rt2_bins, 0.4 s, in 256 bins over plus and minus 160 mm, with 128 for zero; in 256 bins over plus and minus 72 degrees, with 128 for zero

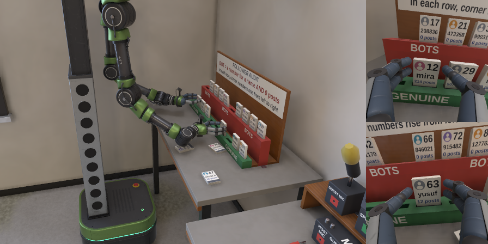R 570 -316 85, 100 -2 1, -2 -100 1, 61, tips 0 -38 145, 12 40 147, -12 40 147. L 569 82 96, 100 2 0, 2 -100 0, 61, tips 0 39 145, 12 -39 147, -12 -39 147. Base. Camera -63 -1709 824, 26 87 -43, 96 -28 1

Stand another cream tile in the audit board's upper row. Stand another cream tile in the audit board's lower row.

0 83 78 130 89 142 155 122 128 128 128 128 126 128 128 128 128 84 77 129 107 150 94 121 128 128 128 128 129 128 128 129 128 128 128 128
